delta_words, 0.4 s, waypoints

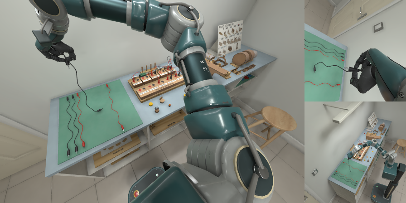R -339 220 380, -3 94 34, -100 0 -8, 1, tips 17 35 106, 19 56 108, 7 45 65, -11 42 57, -22 41 52. Base. Head -36 52. Camera 1396, 0 79 62, 100 0 0

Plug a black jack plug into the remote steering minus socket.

R right 0 close 1t500504498i500496498m499500499r500500500l500500500 B500500500 E500500
